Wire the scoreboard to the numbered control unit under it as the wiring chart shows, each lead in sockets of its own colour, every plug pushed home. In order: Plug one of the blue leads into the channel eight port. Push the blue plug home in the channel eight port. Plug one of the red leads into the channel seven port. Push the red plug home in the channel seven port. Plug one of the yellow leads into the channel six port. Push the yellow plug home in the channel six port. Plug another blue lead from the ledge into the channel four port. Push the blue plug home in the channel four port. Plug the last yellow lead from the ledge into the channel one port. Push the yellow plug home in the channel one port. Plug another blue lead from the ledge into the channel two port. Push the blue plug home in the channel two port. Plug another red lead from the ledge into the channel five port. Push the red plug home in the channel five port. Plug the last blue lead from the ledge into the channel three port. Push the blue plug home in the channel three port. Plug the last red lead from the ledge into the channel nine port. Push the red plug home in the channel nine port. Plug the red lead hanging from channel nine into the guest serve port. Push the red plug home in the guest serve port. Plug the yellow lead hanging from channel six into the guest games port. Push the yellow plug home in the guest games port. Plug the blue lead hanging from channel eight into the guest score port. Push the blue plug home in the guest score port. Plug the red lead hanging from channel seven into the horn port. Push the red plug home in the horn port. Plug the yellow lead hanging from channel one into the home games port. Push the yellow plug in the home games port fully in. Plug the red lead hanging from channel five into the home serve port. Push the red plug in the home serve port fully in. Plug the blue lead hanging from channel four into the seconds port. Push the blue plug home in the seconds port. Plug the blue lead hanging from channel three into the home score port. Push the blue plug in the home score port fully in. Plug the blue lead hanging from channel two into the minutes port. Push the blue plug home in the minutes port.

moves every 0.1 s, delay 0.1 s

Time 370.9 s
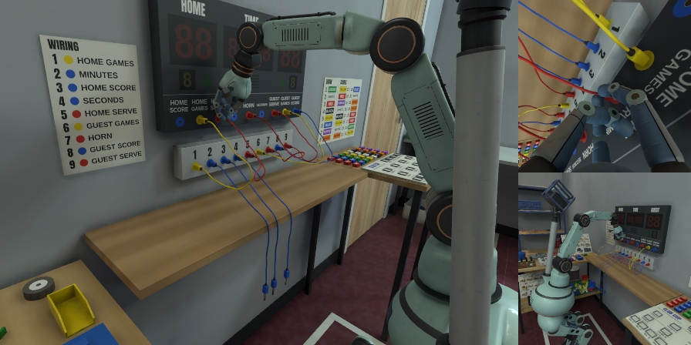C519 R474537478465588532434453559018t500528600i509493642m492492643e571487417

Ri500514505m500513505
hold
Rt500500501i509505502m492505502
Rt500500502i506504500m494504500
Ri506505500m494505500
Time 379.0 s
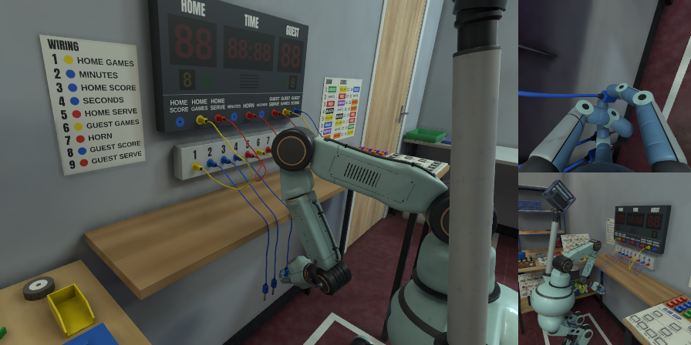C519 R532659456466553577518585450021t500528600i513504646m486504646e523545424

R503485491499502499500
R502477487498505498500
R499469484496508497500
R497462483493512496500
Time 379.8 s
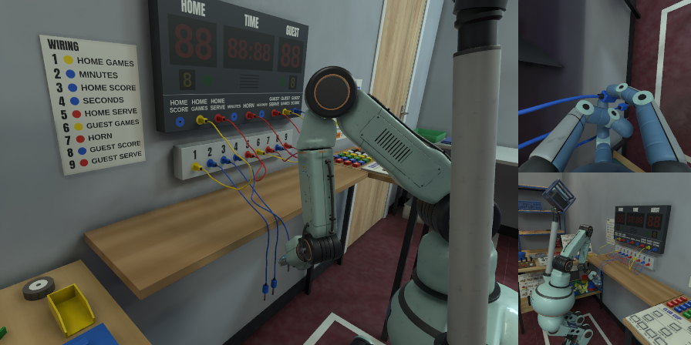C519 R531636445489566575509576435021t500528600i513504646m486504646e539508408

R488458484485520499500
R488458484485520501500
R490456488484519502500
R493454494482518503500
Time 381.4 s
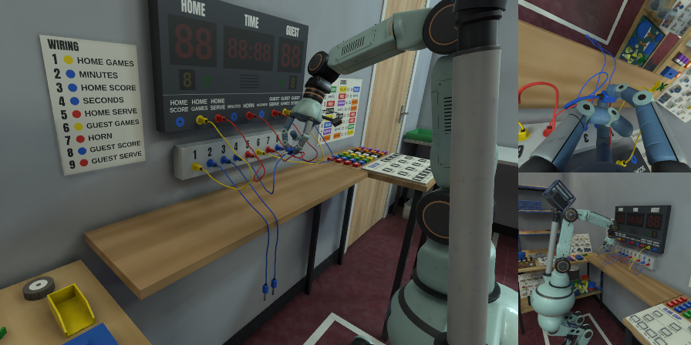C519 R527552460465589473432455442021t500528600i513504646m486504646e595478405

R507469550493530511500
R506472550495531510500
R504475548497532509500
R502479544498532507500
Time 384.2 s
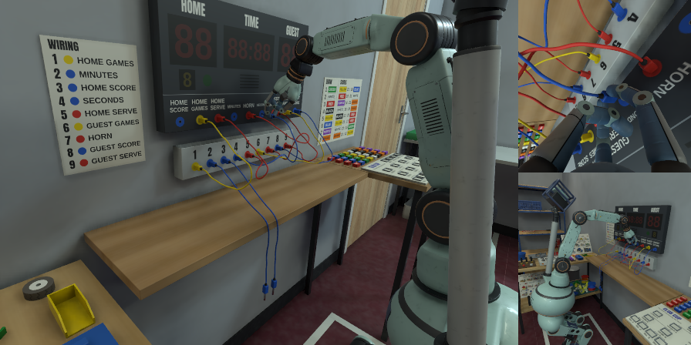C519 R513538513460585534435448555021t500528600i513504646m486504646e586482419

R498500502
hold
hold
hold
R497500503
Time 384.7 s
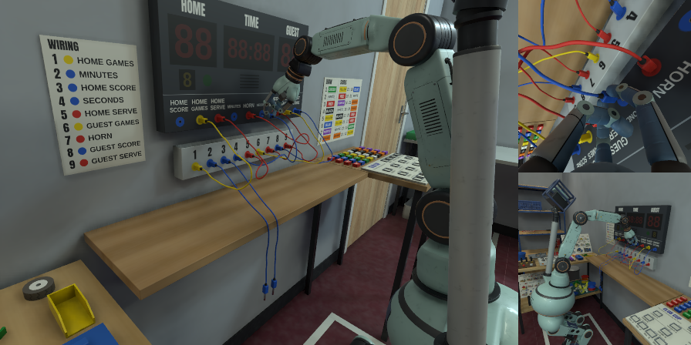C519 R512538513460585534435448555021t500528600i513504646m486504646e585483420

R494499505
R491499507
R490499508
R493499506
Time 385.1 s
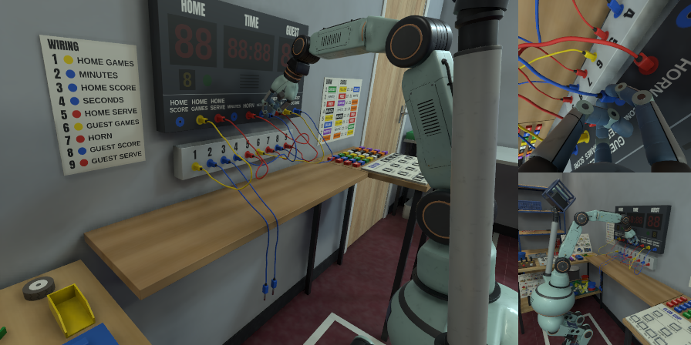C519 R510538515460585534435448555020t500528600i513503646m486502646e584484422

R497500503500500500500
hold
hold
hold
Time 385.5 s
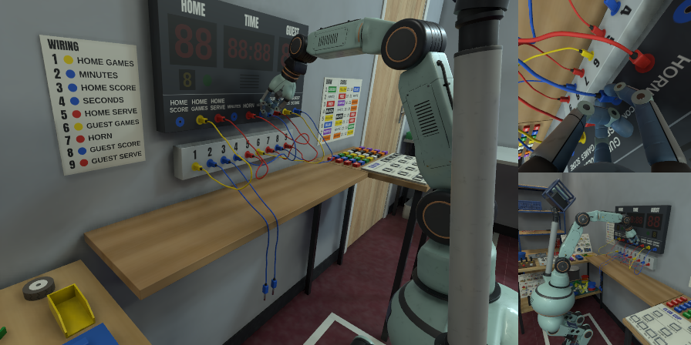C519 R509537516461586534435448555020t500528600i513501645m486500645e583485423

Ri506504499m494504499
hold
Rt500500501i506504499m494504499
R500500501i507505499m494505499
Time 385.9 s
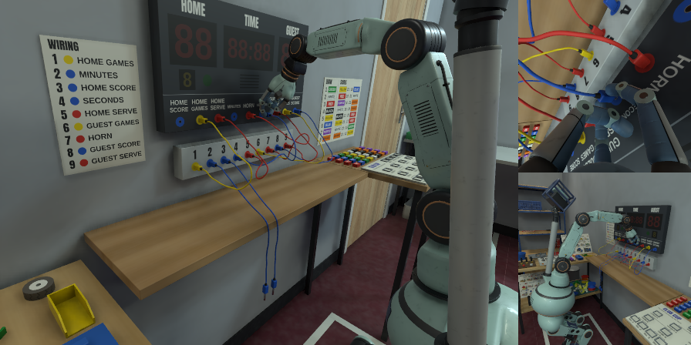C519 R509537516460585534435448555024t500528600i516503644m483502644e582485423

Rt500500502i508508502m493508502
Ri505507502m496508502
Ri502505502m498506502
Ri500503501m500503501
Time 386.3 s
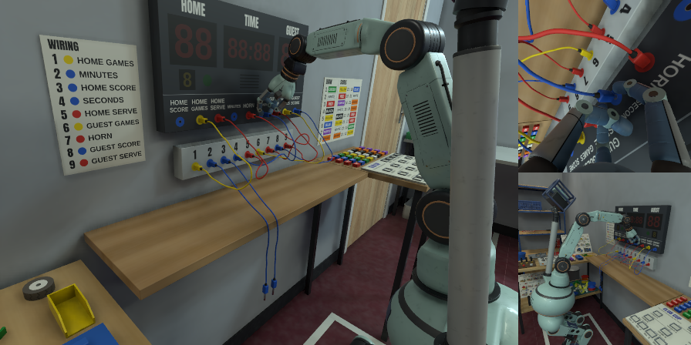C519 R509537517461585534435448555037t500528602i523510645m477510645e582485424

hold
hold
R502500498
R505500496499501499500
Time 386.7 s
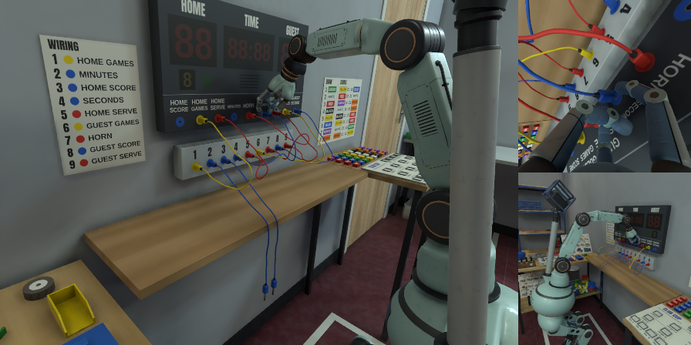C519 R509537517461585534435448555038t500528602i523513646m476513646e582485424

R508500493498502498500
R509501491498502498500
R508500492499501498500
R506500494499501499500
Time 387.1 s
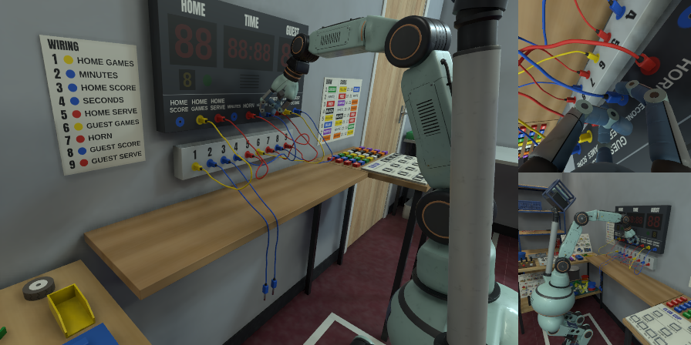C519 R512537513463587533435451558038t500528602i523513646m476513646e584484421

hold
R501500500
hold
hold
Ri492496500m508496500
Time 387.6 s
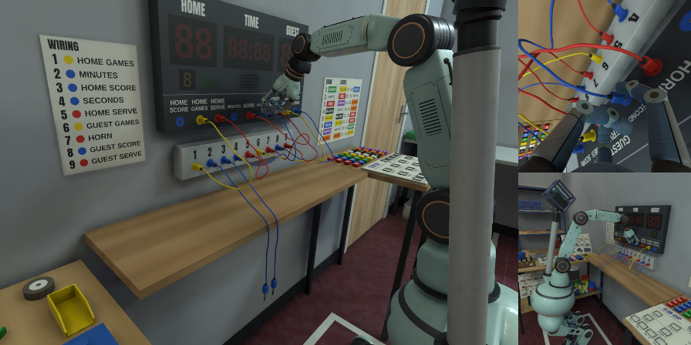C519 R513538512464587532435452559038t500528602i523513646m476513646e585483420

Ri493497501m507497501
Ri493497501m507497501
Ri494496501m507497501
Ri493495500m507496500
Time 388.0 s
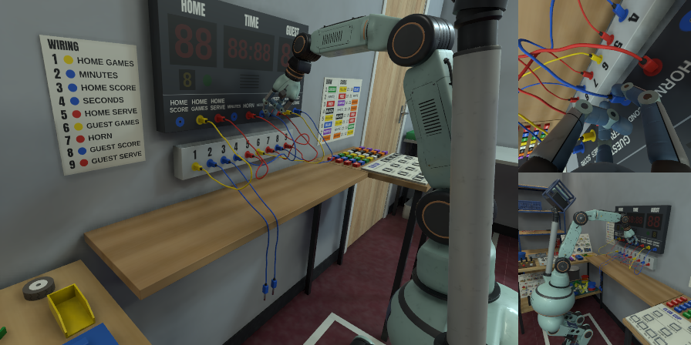C519 R513538512464587532435452559028t500528602i517510647m483510647e585483420

Ri492495499m509495499
Ri491495498m508495498
Ri494497498m507496498
Ri490495495m510495495
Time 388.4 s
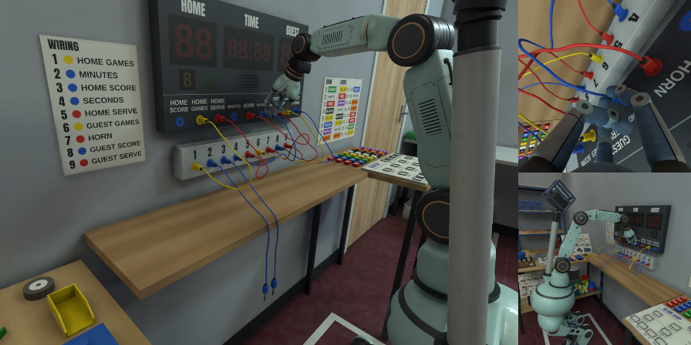C519 R513537512464587532435452559018t500528602i510505648m489505648e585483420

Ri487494493
Rt500500498i486494492
Rt500500497i485495491
R500500500i484496491
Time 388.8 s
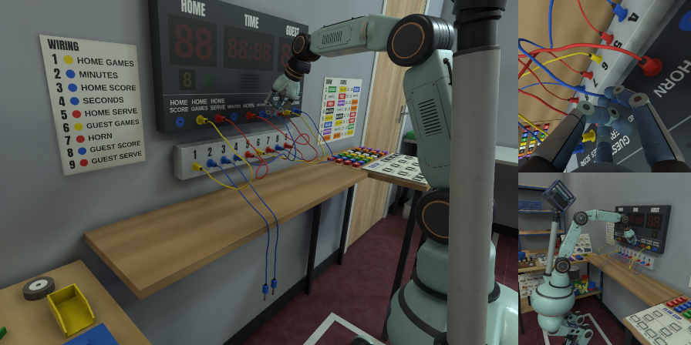C519 R513538512464587532435451559015t500528601i508503647m490503647e585483420

R497500503
R494501506
R492501509
R490501511t500500502i498505501
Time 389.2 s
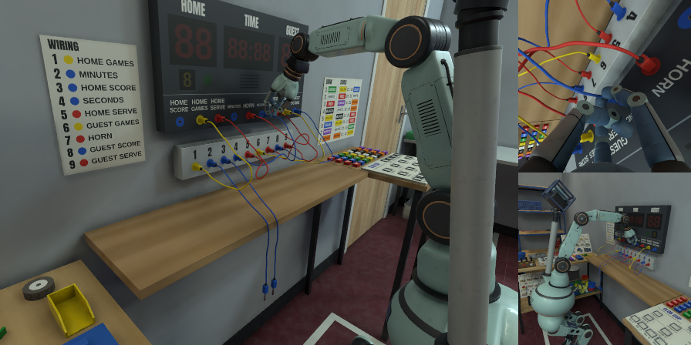C519 R512537514464588532435452559014t500528599i507498645m489498646e584484422

R488501512t500500503i497512502
R487501512t500500502i500514504
R490501509t500500498i501514504
Ri502515505
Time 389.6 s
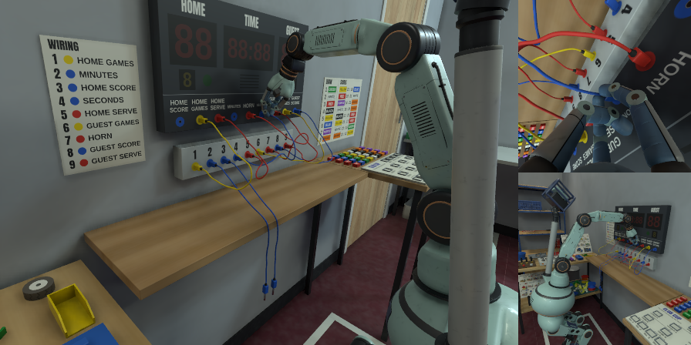C519 R509537517464588532435452559017t500528602i509493644m491493644e581486426

Ri503515506
hold
Ri507504501m491505503
Rt500500501i506504500m493504500
Rt500500502i506505500
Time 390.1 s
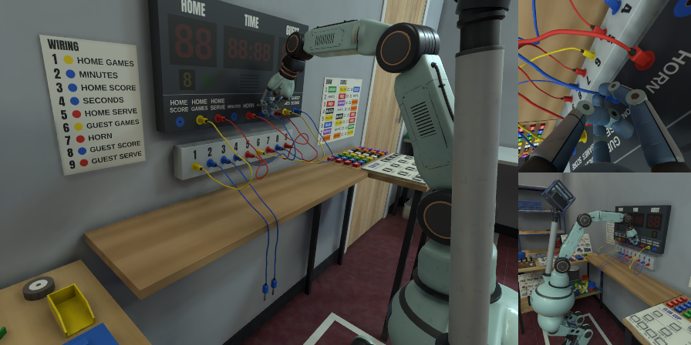C519 R509537517464588532435452559019t500528599i511492644m492492643e580486426

Ri504508500m496509500
Rt500500502i505506500m498514502
Ri508505501m497515503
Rt500500498i510504502m494514504
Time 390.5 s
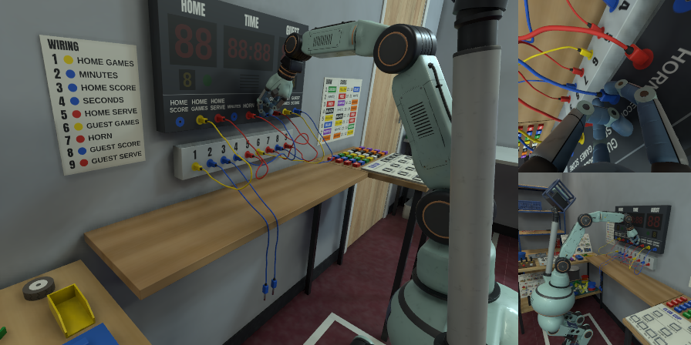C519 R508537518464588532435452559023t500528601i517500644m486498642e580487427

Rm487510505
Ri503504501m487505503
Ri499507501m494501501
Ri498508501m500501500
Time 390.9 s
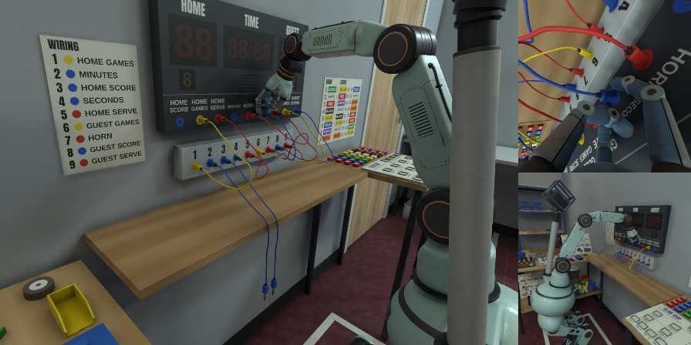C519 R507537518464587532435452559038t500528600i526504645m476511647e580487427

Rt500500501i498506501m503501500
Ri499504501
Rt500500502m502501500
R502497499t500500502i499501500
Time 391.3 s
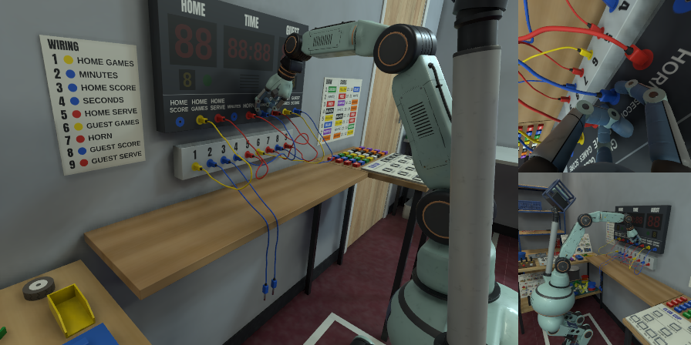C519 R507537518464587532435452559038t500528600i524512647m476512647e580487426

R505493496499501500500
R511491489496501500500
R519491482492502500500
R530494473488503501500
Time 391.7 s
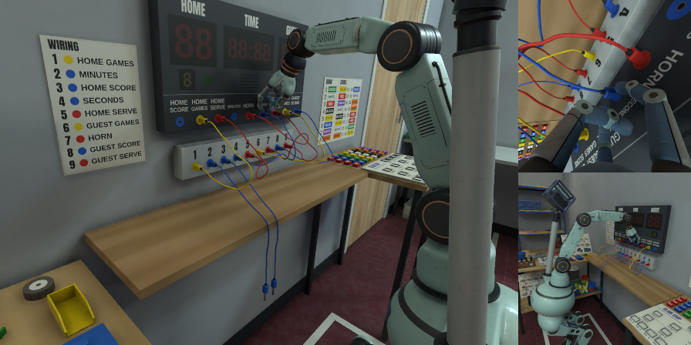C519 R511534514464589529436454561038t500528602i523513647m477513647e581486425

R537498465484504501500
R542504459480505501500
R543509456478507501500
R541515455476508501500
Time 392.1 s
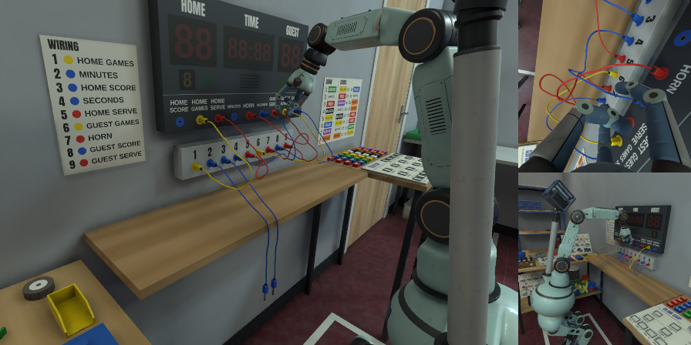C519 R527535498463592510442469575038t500528602i523513647m477513647e589481416

R538520454474509502500
R534526455473511502500
R530532456472513501500
R524538458472515501500
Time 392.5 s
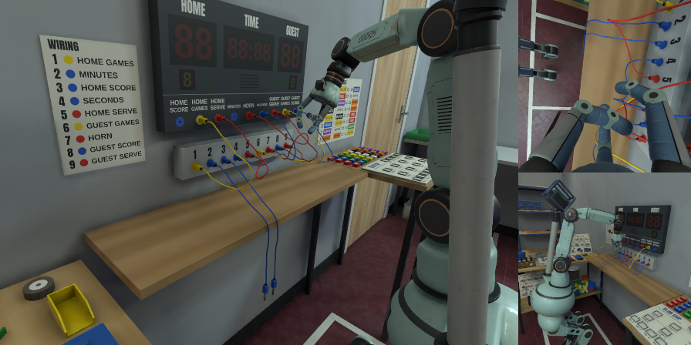C519 R542544477458589482456497590038t500528602i523513647m477513647e594478407

R519544461472517501500
R514549465472519501500
R509553468473519500500
R503556473474520500500
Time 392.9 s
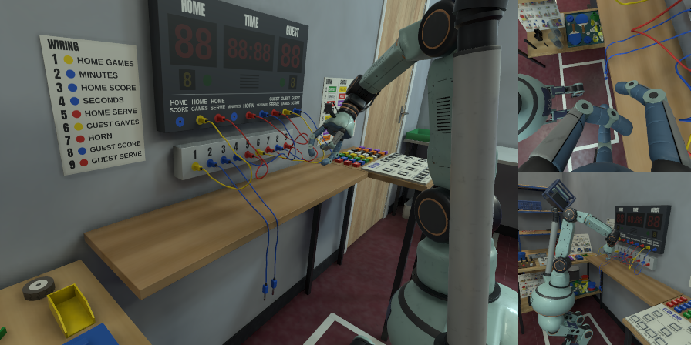C519 R549563460447575460480534592038t500528602i523513647m477513647e594478407

R499559476476521499500
R496562481477521498500
R494562485479521498500
R492562489481521497500
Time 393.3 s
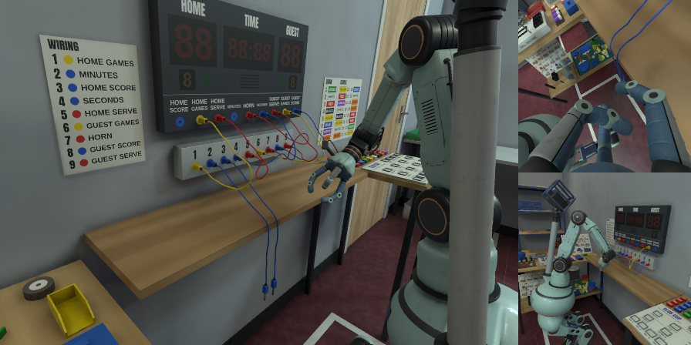C519 R547589450434560454507566575038t500528602i523513647m477513647e592482422

R490564492482522496500
R489563495483521495500
R488563498484520495500
R488563501485520494500
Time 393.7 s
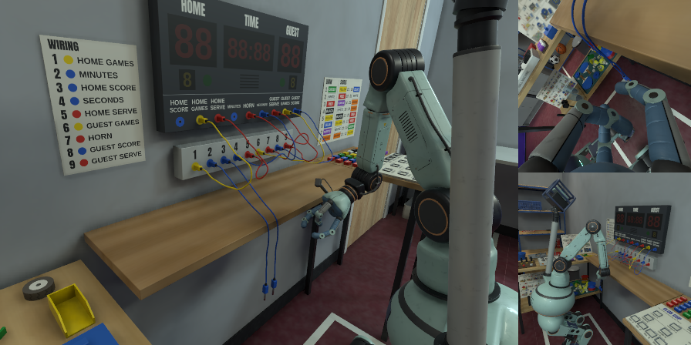C519 R543616447423551461531582547038t500528602i523513647m477513647e587497448

R487561502487519494500
R485558501490516495500
R484554500492512496500
R483544499495508497500
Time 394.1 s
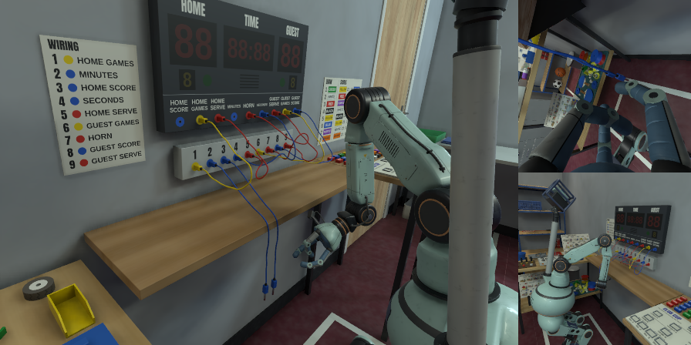C519 R537642448419551471546586521038t500528602i523513647m477513647e579521467

R484534497
R488522497501502499500
R492513498
R496506499
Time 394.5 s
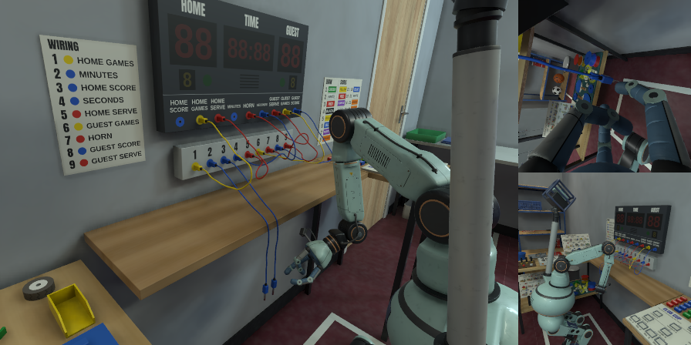C519 R531655447418552474549586516038t500528602i523513647m477513647e571537472

R499502500500500500500
hold
hold
R495502500500496501500
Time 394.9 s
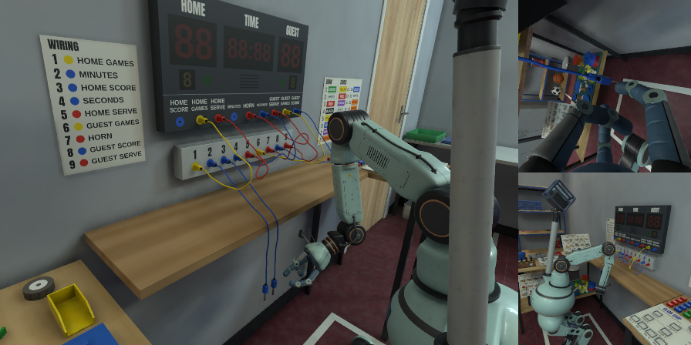C519 R531657446418552474549586516038t500528602i523513647m477513647e569539472

R490504500499492501500
R485506498498489501500
R482506496498488502500
R482504495498492501500
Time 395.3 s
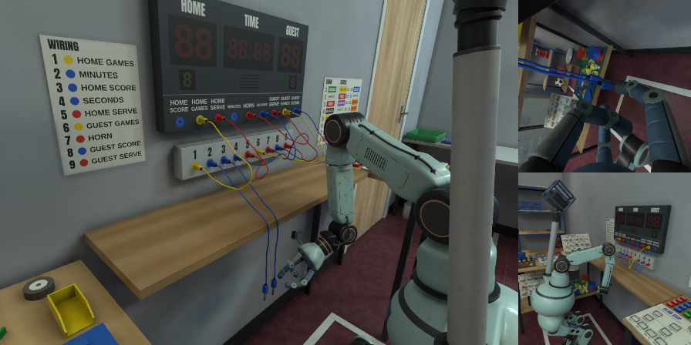C519 R526658446421549463545587520038t500528602i523513647m477513647e567540472

R485501494
R490500494
R493500496
hold
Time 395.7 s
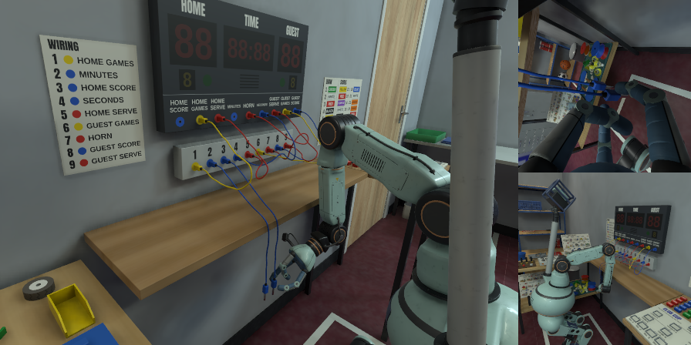C519 R520659443423549458544587521038t500528602i523513647m477513647e562542469

hold
hold
hold
R499501500
R499502500
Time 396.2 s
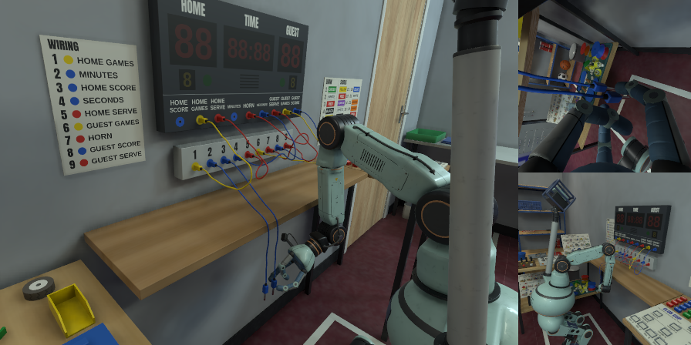C519 R519659443423549459544587521038t500528602i523513647m477513647e561542469

hold
hold
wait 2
Ri493496500m508496500
Ri491495499m510495499
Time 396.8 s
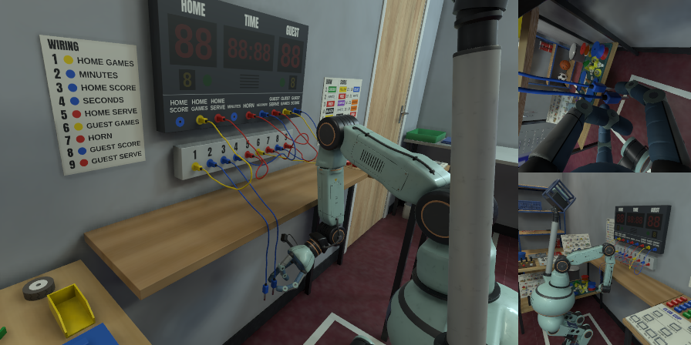C519 R519660443423549459544587521038t500528602i523513647m477513647e561542469

Ri490495498m510494498
Ri489494497m511494496
Ri490494496m511494496
Ri489495496m512494495
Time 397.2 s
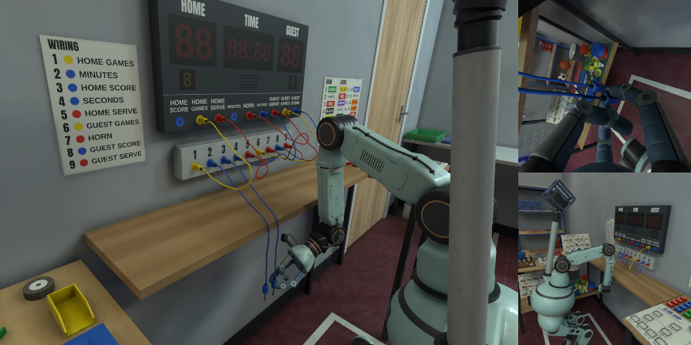C519 R519660443423549459544587521024t500528602i514508646m486507646e561542469

Ri488496495
Ri488498496m510498496
hold
Rt500500499
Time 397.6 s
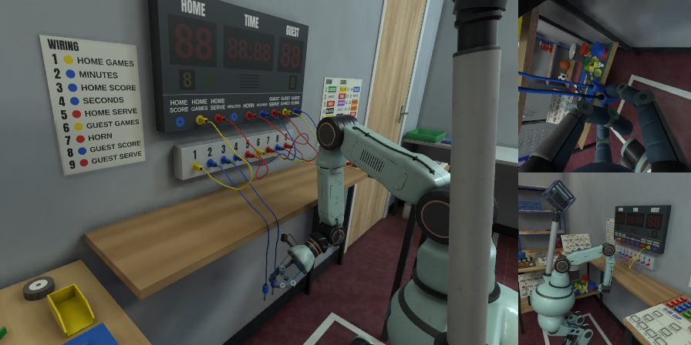C519 R519660443423549459544587521021t500528602i513504646m487504646e561542469

Rt500500498m511499495
hold
hold
R504498497
R509496495
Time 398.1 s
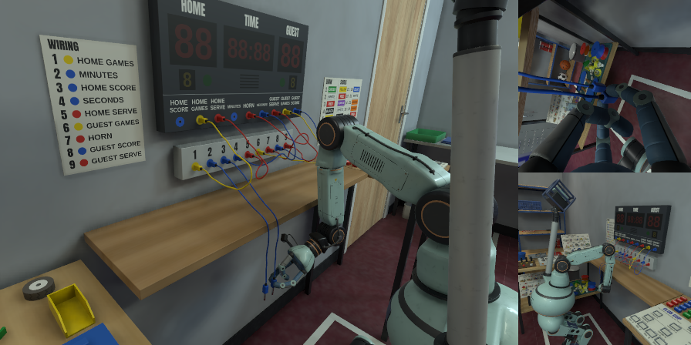C519 R519660443423549459544587521021t500528600i513504646m487504646e561542469

R516493491
R522489488
R528481488502499499500
R532474489503498496500
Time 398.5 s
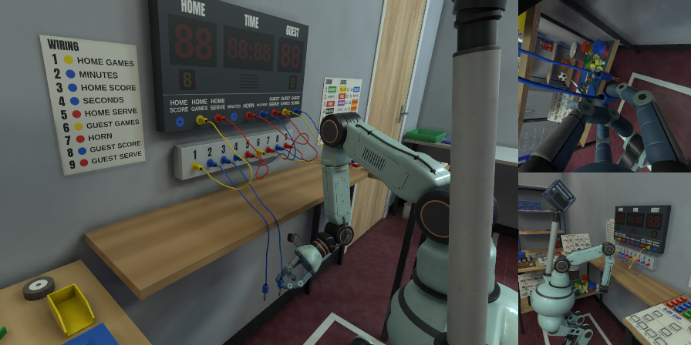C519 R526656439423549459544587521021t500528600i513504646m487504646e564540470

R535464493505498493500
R534457499506497491500
R533449505507496489500
R532442509508496487500
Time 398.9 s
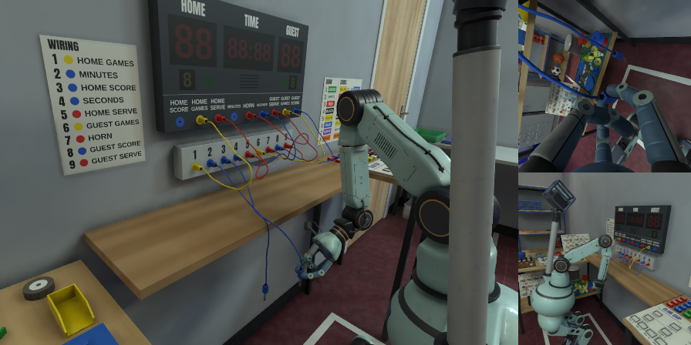C519 R540642436429558461551581528021t500528600i513504646m487504646e575519464

R529442510508495486500
R525444510509495485500
R516449509509495485500
R507452507510495484500
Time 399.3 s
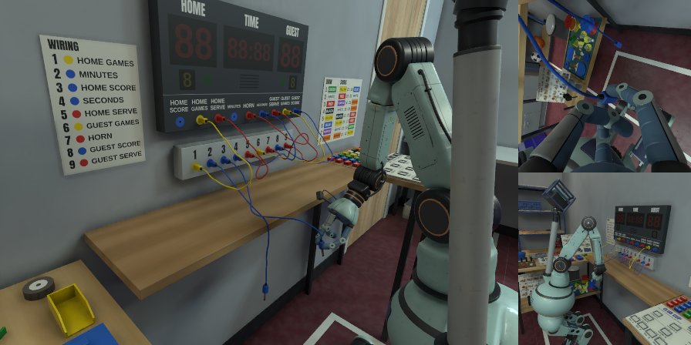C519 R553618440444575465563566540021t500528600i513504646m487504646e587488434

R496458503511496484500
R488462501512496483500
R483465500512496483500
R481466500512496484500
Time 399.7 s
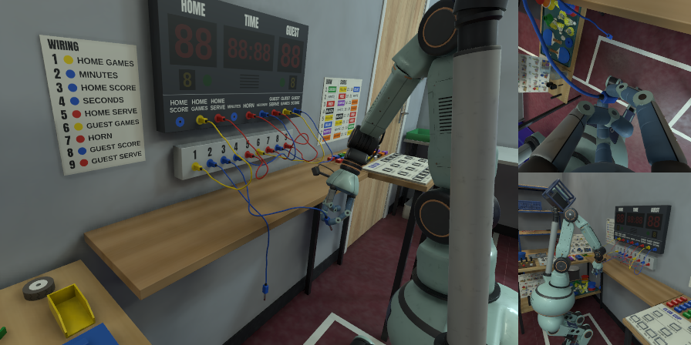C519 R553600442466591476574542553021t500528600i513504646m487504646e595477404

R479466499513496484500
R478465499514496483500
R476463499516496482500
R474460498518496481500
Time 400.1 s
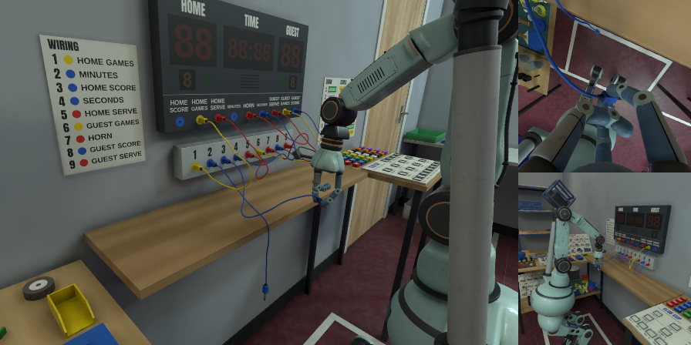C519 R545586442491599493576512564021t500528600i513504646m487504646e604476396

R472456498520495479500
R471453498522495478500
R469452498524494478500
R468453497523492479500
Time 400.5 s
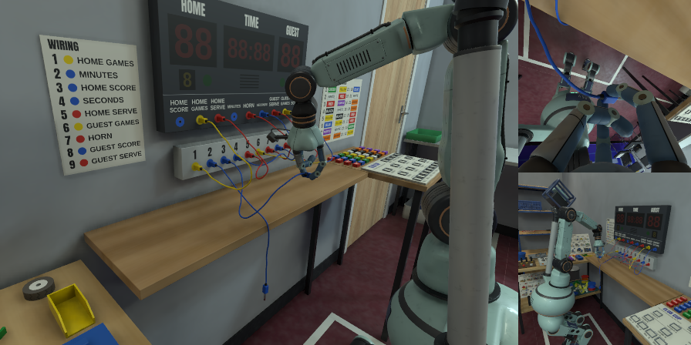C519 R535566442521595522568469567021t500528600i513504646m487504646e599477404

R466456494520488483500
R462457491516484486500
R459461488510478492500
R455464486505472496500
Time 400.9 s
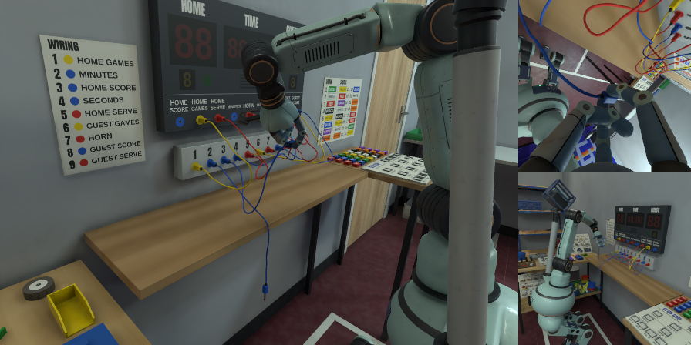C519 R520546440536576553544436563021t500528600i513504646m487504646e582480405

R453465484501468498500
R452467484498466499500
R451469485497465499500
R451471487496465499500
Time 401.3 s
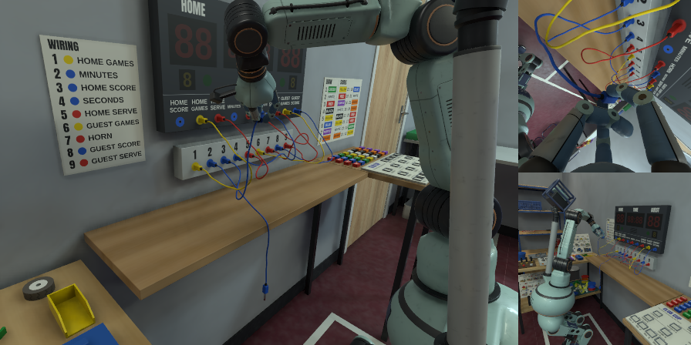C519 R498530434510574566511433573021t500528600i513504646m487504646e578481402

R453480493495465498500
R456492501494466498500
R458507511492466496500
R463521519491468495500
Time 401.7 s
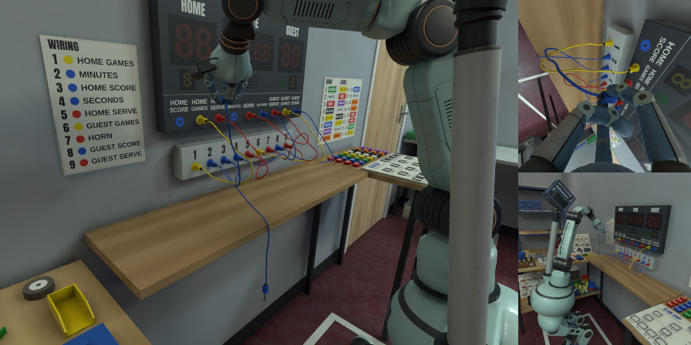C519 R477521431479579558472438574021t500528600i513504646m487504646e576482402

R468530525491473495500
R473534528492478495500
R478529525494484496500
R483522519496489497500
